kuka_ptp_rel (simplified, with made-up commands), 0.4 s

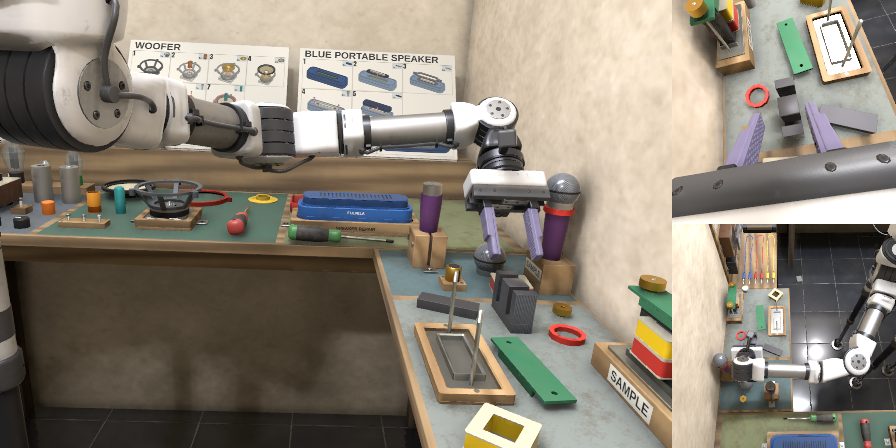R joints -51 77 79 72 61 93 84, 793 19 92, -20 -68 -71, -96 29 -1, 48. Torso joints 634. Base. Camera 316 -563 329, 32 90 -29, 94 -32 5

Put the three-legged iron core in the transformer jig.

PTP_REL {A1 -0.62, A2 -2.99, A3 1.55, A4 3.40, A5 1.69, A6 -2.96, A7 -0.17}
